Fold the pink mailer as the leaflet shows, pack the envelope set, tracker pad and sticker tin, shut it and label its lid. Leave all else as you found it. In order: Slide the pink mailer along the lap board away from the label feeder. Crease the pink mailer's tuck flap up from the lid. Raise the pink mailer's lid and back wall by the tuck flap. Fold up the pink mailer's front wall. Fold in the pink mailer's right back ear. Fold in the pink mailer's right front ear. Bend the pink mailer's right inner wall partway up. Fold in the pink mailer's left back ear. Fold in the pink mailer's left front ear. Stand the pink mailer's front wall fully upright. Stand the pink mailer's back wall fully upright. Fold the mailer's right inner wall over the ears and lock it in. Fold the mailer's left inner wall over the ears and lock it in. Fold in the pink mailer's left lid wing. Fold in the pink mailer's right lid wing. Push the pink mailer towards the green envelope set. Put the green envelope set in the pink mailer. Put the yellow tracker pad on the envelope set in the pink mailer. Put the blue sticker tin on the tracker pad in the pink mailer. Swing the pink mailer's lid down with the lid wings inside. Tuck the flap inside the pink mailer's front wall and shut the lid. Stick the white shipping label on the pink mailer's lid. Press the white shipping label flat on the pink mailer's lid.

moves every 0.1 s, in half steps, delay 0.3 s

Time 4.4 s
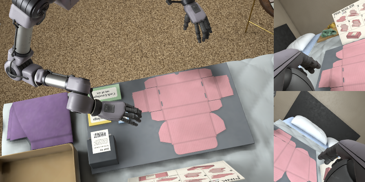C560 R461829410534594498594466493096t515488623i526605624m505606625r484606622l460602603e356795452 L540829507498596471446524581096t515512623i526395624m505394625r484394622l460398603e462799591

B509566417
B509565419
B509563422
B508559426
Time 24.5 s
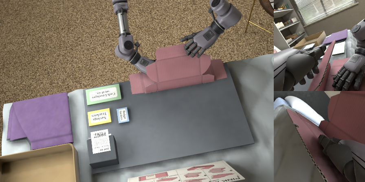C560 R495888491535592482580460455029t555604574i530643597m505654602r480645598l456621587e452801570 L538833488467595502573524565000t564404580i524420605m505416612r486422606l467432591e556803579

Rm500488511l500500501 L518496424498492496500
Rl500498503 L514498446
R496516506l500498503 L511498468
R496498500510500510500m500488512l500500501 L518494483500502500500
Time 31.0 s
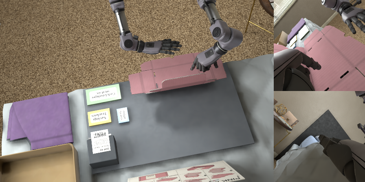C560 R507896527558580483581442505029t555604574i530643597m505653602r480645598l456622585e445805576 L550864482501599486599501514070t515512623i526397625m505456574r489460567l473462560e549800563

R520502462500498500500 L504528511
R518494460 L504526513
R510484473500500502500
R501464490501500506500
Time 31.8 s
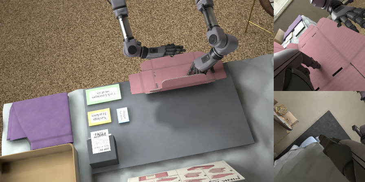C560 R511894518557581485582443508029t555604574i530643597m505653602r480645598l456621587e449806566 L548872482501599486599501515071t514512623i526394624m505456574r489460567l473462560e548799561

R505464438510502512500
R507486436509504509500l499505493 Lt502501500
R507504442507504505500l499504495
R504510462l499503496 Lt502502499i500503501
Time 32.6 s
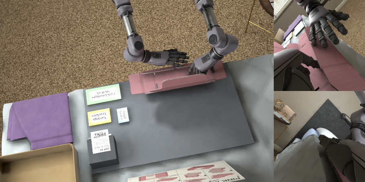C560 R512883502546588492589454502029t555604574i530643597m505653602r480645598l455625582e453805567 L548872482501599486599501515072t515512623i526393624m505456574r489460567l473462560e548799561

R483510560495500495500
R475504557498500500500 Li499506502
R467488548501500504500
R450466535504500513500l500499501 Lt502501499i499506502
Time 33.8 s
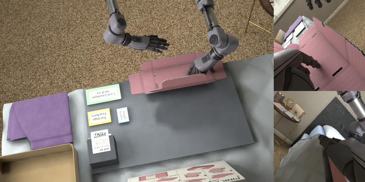C560 R483866513532594489595468503029t555604574i530643597m505653602r480645598l456622585e435802590 L548872482500599486599502515072t515513623i526394624m505456574r489460567l473462560e549799561

R425476430490494515500
R437482418490492515500 Li499508502
R446486411490490515500
R460492413490490513500 Lt502499500i499509502
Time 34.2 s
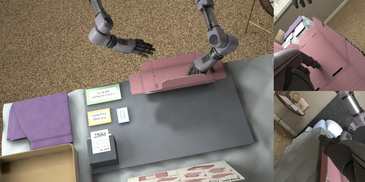C560 R465859502523596484597478507029t555604574i530643597m505653602r480645598l456622585e417800583 L548872482500599486599502515073t515513623i526394624m505456574r489460567l473462560e549799561

R470494427490492511500 Li499509503
R481498449493494507500
R490498470495496505500 Li499510503
R496500489
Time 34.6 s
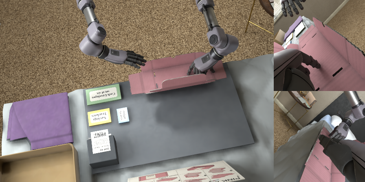C560 R455857483515596478598488515029t555604574i530643597m505653602r480645598l456622585e411799567 L548872482500599486599502515073t515513622i526394624m505456574r489460567l473462560e549799561

Lt502501500
Lt502503499
Lt502504498
hold
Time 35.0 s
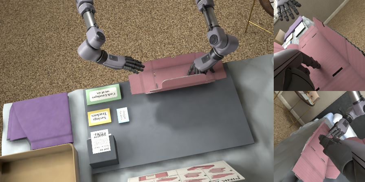C560 R453856477513596476598492518029t555604574i530643597m505653602r480645598l456622585e412799560 L548872482500599486599502515072t515513622i526394624m505456574r489460567l473462560e549799561

hold
R497502504 Lt501501500i499510503
R497504506
Li499511503
hold
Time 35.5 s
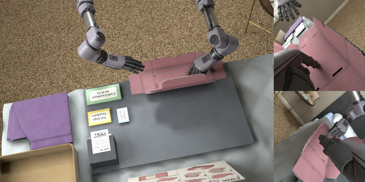C560 R453856477513596476598492517029t555604574i530643597m505653602r480645598l456622585e412799560 L548872482499599486599503515075t516515621i526394624m505456574r489460567l473462560e549799561

hold
hold
Rt504498501i500498502m500499501
Rt519481511i499490510m500482514r501491508l500499502 Lt500500499
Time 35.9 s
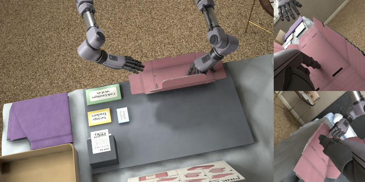C560 R453856477513596476598492517029t555604574i530643597m505653602r480645598l456622585e412799560 L548872482499599486599503515075t515516621i526395624m505456574r489460567l473462560e549799561

Rt522453530i498478520m500429521r505453523l505480515
Rt500425544i497470522m500399489r508411505l513437514
Rt457411540i497472517m500417459r507412465l516420482
Rt442429521i498482509m500462457r504446449l511443461
Rt459460505l504479463 Li499512503
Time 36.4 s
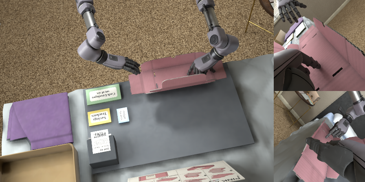C560 R453856477513596476598492517026t576561603i528623616m505581622r485593620l462595602e412799560 L548872482499599486599503515075t515515620i526395624m505456574r489460567l473462560e549799561

Rt483481497m500498493r500498489 Lt500501500
Rt491493498m500500495r500500495l500499495 Li499513503
Rl500500498
Rr500500497 Li498514503
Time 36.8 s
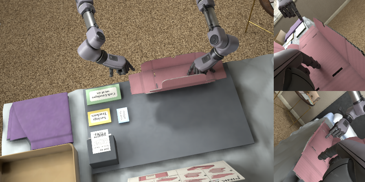C560 R453856477513596476598492517066t523493625i526605625m505543579r489540570l473538563e412799560 L548872482499599486599504515075t515515620i526395624m505456574r489460567l473462560e549799561

R503502496t498505501i500497501l500500499
R507506483t499508501i499493501 Li498515503
R514514460500500502500t499511501i499491501
R520522436t500505500i499490500
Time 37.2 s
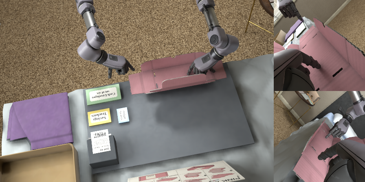C560 R453856477513596476598492517071t516488623i526605625m505543575r489540566l473538560e412799560 L547872482498599486599504515075t515516620i526395624m505456574r489460567l473462560e549799561

R526528419500500502500t500504500i500496500
R530532409499502504500t500504500i500496500
R537536413
R544538424499502504500t500511501i499489501m500500497r500500498l500500498
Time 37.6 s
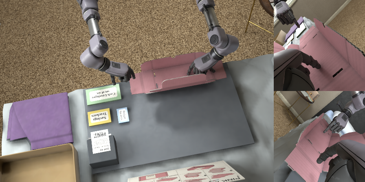C560 R457860466512596476598492518054t515499624i525593626m505543575r489540566l473538560e419801552 L547872482498599486599504515075t515516620i526395624m505456574r489460567l473462560e549799561

R548536447499500506500t500501500i500499500m500500499r500500501l500499500
R556532466t500504500i500497500r500501500l500500501
R552520492497500504500t500496499i500504499m500500501r500500501l500500501
R534502517496502501500m500500501
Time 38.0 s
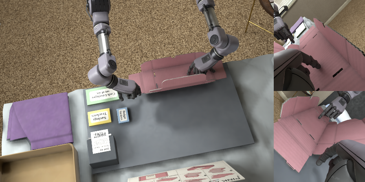C560 R465867449510597476598494516043t515506625i524586627m505544573r489540565l473538559e434797532 L547872482498599486599504515075t515516620i526395624m505456574r489460567l473462560e549799561

R516488545494502499500
R506474568490500497500
R509472578484498496500i500502500
R518480569479498493500i500502500
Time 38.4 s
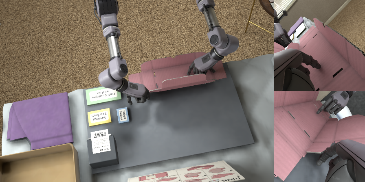C560 R474870447508596473599496516047t515504624i524588626m505543574r489540566l473537560e443796527 L547872482498599486599504515075t515516620i526395624m505456574r489460567l473462560e549799561

R534488556473498490500
R548496544467496489500
R559506527466496487500
R561518509464494486500
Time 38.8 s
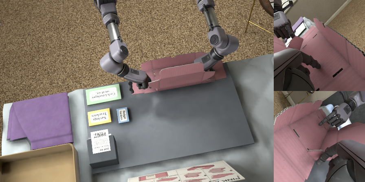C560 R478864461513590459598494518048t515503624i524590626m505543574r489540566l473537560e441804552 L547872482498599486599504515075t515516620i526395624m505456574r489460567l473462560e550799561

R549520497471496490500
R531516498483498493500i500502499
R499500504500500498500i500502499
R468484511519502505500
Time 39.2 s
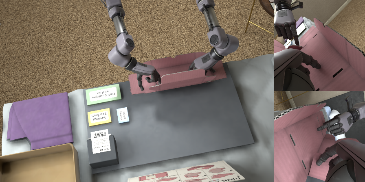C560 R489865463521578441597491523048t515503624i524589626m505543574r489540566l473537560e445805560 L547872482498599486599504515075t515516620i526395624m505456574r489460567l473462560e549799561

R448480508533502511500
R446486498537504512500
R447492488535504511500
R447496490533502511500i500499500
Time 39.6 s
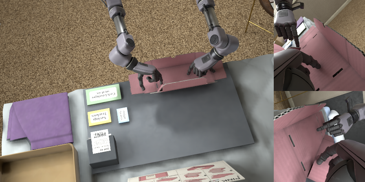C560 R487864464520581444597491522049t515503624i525591625m505543574r489540566l473537560e445805560 L547872482498599486599504515075t515516620i526395624m505456574r489460567l473462560e549799561

R448504510529502508500i500499501
R442510538527500506500
R440516566524500504500
R439516582520500503500
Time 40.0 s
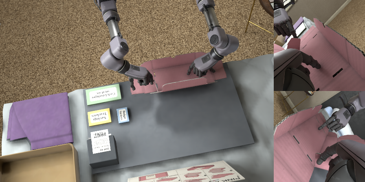C560 R475863463512594467598494518049t515503624i524590625m505543574r489540566l473537560e438804551 L547872482498599486599504515075t515516620i526395624m505456574r489460567l473462560e549799561

R448514589516500502500
R459510587512500502500
R478510578
R502514565
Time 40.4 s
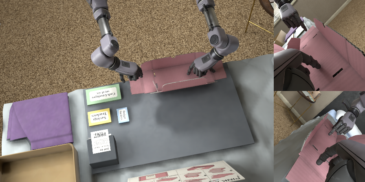C560 R464866477510597480598494517049t515503624i524590626m505543574r489540566l473537560e430804556 L547872482498599486599504515075t515516620i526395624m505456574r489460567l473462560e549799561

R523516550500500502500
R533514535
R535504509501500504500
R531492480501500504500
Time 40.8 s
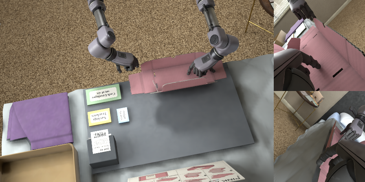C560 R461868492509598483598494516049t515503624i524590626m505543574r489540566l473537560e423803569 L547872482498599486599504515075t515516620i526395624m505456574r489460567l473462560e550799561

R527482453
R523478439502500502500
R533482442506500501500
R551490455506500499500
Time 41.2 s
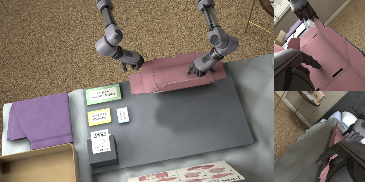C560 R468868491506598483599496516048t515503624i524590626m505543574r489540566l473537560e431805571 L547872482498599486599504515075t515516620i526395624m505456574r489460567l473462560e549799561

R562498477507500497500
R564504502508500499500i500501499
R560510519510500501500
R554518534510502501500
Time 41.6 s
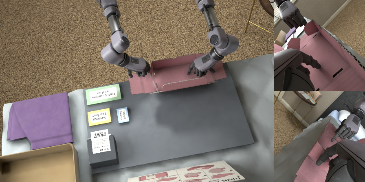C560 R476865480507599487599496516048t515503624i524589626m505543574r489540566l473537560e440805559 L547872482498599486599504515075t515516620i526395624m505456574r489460567l473462560e549799561

R531514525
R498500500498500500500i500502500
R467486479492500499500
R447482478490500499500
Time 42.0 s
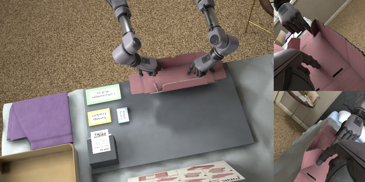C560 R488868484506600493599495515048t515503624i524589625m505543574r489540566l473537560e452805557 L547872482498599486599504515075t515516620i526395624m505456574r489460567l473462560e549799561

R441488489490500499500
R444492498490500499500
R459496504492500499500i500499500
R479498505
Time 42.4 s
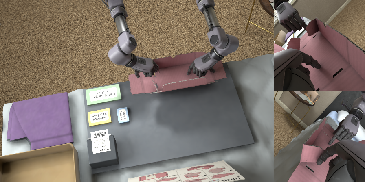C560 R481865480507599488599495516049t515503624i524590625m505543574r489540566l473537560e447805557 L547872482498599486599504515075t515516620i526395624m505456574r489460567l473462560e549799561

hold
hold
hold
hold
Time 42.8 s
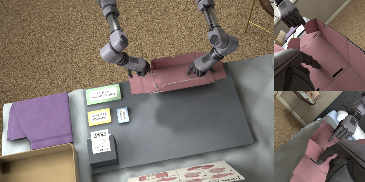C560 R475864480508598483599495516048t515503624i524590625m505543574r489540566l473537560e439805559 L547872482498599486599504515076t515516620i526395624m505456574r489460567l473462560e549799561

hold
hold
hold
hold
hold
hold
R499502504
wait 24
Lt501500501
hold
hold
Lt501499500
hold
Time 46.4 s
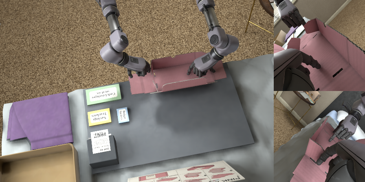C560 R475864480508598483599495516048t515503624i524590625m505543574r489540566l473537560e439805559 L547872482498599486599504515076t515517620i526395624m505456574r489460567l473462560e549799561

Lt501499500
hold
hold
hold
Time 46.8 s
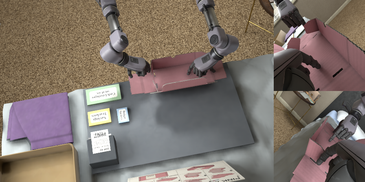C560 R475864480508598483599495516048t515503624i524590625m505543574r489540566l473537560e439805559 L547872482498599486599504515076t515517620i526395624m505456574r489460567l473462560e549799561

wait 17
Lt500499500
hold
hold
hold
hold
hold
hold
hold
hold
hold
hold
Lt501500501
hold
hold
hold
hold
hold
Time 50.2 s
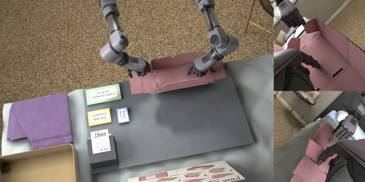C560 R475864480508598483599495516048t515503624i524590625m505543574r489540566l473537560e439805559 L547872482498599486599504515076t515517620i526395624m505456574r489460567l473462560e549799561

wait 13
R480502511488500500500t500504500i499495500 Lt500499500
R462502523476502500500
R451504533467504503500t500512500i499488500m500500498r500500498l500500498
R455504534463504505500t500502500i500499500m500500501r500501500l500501500 Lt501500500
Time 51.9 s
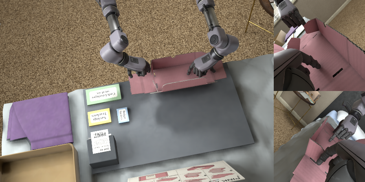C560 R475864479508598483599495516048t515503624i524589625m505543574r489540566l473537560e439805559 L547872482498599486599504515076t515517620i526395624m505456574r489460567l473462560e549799561

R459506534461504504500m500500501r500500501l500500501
R465510533461504504500t500497500m500500501r500500501l500500501
R471514532461504504500
R479520531459504502500
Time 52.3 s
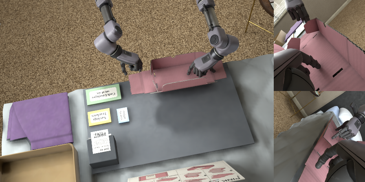C560 R465864484505591459599501514037t515510624i524582625m505543574r489540565l473538559e430804573 L547872482498599486599504515076t515517620i526395624m505456574r489460567l473462560e549799561

R481524532460504500500
R483526530460506498500
R488526527462506498500
R491530521465508501500
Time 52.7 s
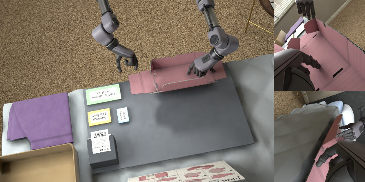C560 R459867489502576435599506511041t515508624i524585625m505543574r489540566l473538560e425801589 L547872482498599486599504515076t515517620i526395624m505456574r489460567l473462560e549799561

R498530498473508504500 Lt500500501
R506528477479506503500
R509514469486504498500
R504502474493502493500 Lt501499500
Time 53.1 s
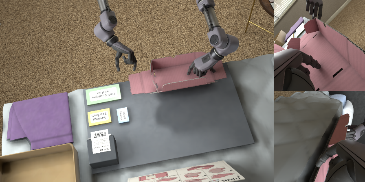C560 R457872493498557418600508503041t515508624i524585625m505543574r489540566l473538560e423797598 L547872482498599486599504515076t515517620i526395624m505456574r489460567l473462560e549799561

R500480486498500486500
R499462492504498476500
R500464498511498469500
R503474496515496466500
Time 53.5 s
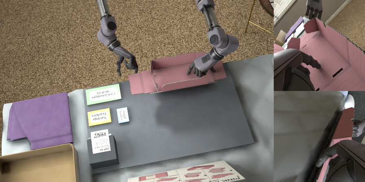C560 R458873486497550413600505500041t515508624i524585625m505543574r489540566l473538560e424799593 L547872482498599486599504515077t514517620i526395624m505456574r489460567l473462560e549799561

R505480495517494464500
R505482493517490464500i500500501
R513476492517482468500
R522470487514476472500
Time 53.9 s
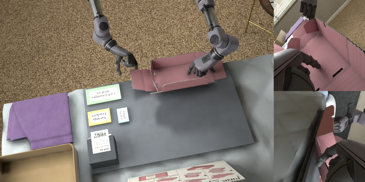C560 R459867485510556418599484501041t515508624i524585625m505543574r489540566l473538560e415798591 L547872482498599486599504515076t515517620i526395624m505456574r489460567l473462560e549799561

R531468482517472478500
R534470477518468487500
R536476473519464493500 Lt500499500
R534484473519464495500
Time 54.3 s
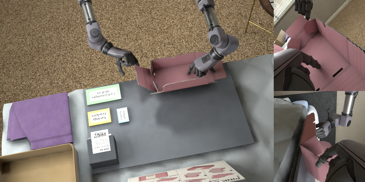C560 R463862484533560427592463511041t515508624i524584626m505543574r489540566l473538560e408797582 L547872482498599485599504515076t515517620i526395624m505456574r489460567l473462560e549799561

R535488469523466497500i500501499 Lt499500500
R535490467524468500500
R533492469524472502500
R528496474522478503500i500502500
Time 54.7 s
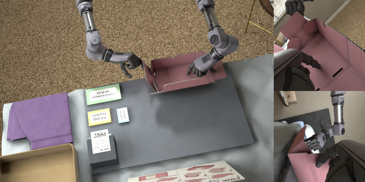C560 R472857478553566447585455528040t515508624i524584626m505543574r489540566l473538560e411799568 L547872482498599485599504515076t515517620i526395624m505456574r489460567l473462560e549799561

R516500486514488504500
Ri500503500
R499502504
hold
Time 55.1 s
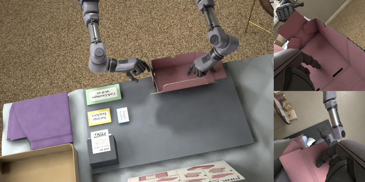C560 R478856472560574468580451536040t515508624i524584625m505543574r489540566l473538560e421801551 L547872482498599486599504515076t515517620i526395624m505456574r489460567l473462560e549799561

hold
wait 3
R477502503504496499500t500502500i500498500
R457500502506494499500t500505500i499494500 Lt499499500
R447494500506496501500t500508500i499490500
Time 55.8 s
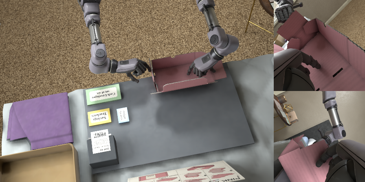C560 R479856472559574469580451536041t515508624i524584625m505543574r489540566l473538560e422801550 L547872482498599486599504515077t515517620i526395624m505456574r489460567l473462560e549799561

R453486501507500505500t500510500i499489500
R458466500510504514500t500509500i499489500
R464450497511506520500t500508500i499490500
R482456499509506520500t500508500i500496500
